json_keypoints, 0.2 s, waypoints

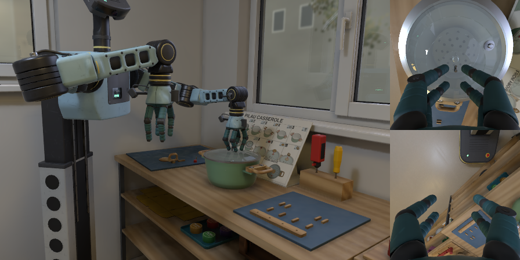R 354 -279 289, 0 0 -100, 0 100 0, 65, tips 19 -41 131, 19 40 131, -19 40 131, -19 -40 131. L 542 190 160, 0 0 -100, 58 82 0, 21, tips 19 19 131, 19 -18 131, -19 -18 131, -19 18 131. Base. Camera 602 -1122 446, -17 97 -16, 98 18 1
{"right": {"points": [354.7, -278.8, 409.3, 354.5, -321.4, 289.4, 354.4, -236.6, 289.3], "thumb": [18.6, -40.5, 131.0], "index": [18.6, 40.4, 130.9], "middle": [-18.6, 40.3, 130.8], "ring": [-18.6, -40.0, 130.6]}, "left": {"points": [542.5, 190.4, 280.0, 554.2, 206.8, 159.9, 530.6, 173.3, 160.0], "thumb": [18.6, 18.7, 130.8], "index": [18.6, -18.4, 131.1], "middle": [-18.6, -18.1, 131.2], "ring": [-18.6, 18.2, 131.1]}, "base": [0.0, 0.0, 0.000]}

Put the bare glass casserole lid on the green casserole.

{"right": {"points": [354.8, -278.8, 409.3, 354.6, -321.4, 289.4, 354.5, -236.7, 289.2], "thumb": [18.6, -40.7, 131.0], "index": [18.6, 40.7, 130.9], "middle": [-18.6, 40.6, 130.8], "ring": [-18.6, -40.4, 130.6]}, "left": {"points": [536.6, 184.5, 279.4, 554.1, 194.1, 159.4, 518.3, 174.4, 159.5], "thumb": [18.6, 19.0, 131.1], "index": [18.6, -19.1, 130.4], "middle": [-18.6, -18.5, 131.3], "ring": [-18.6, 18.5, 131.2]}}
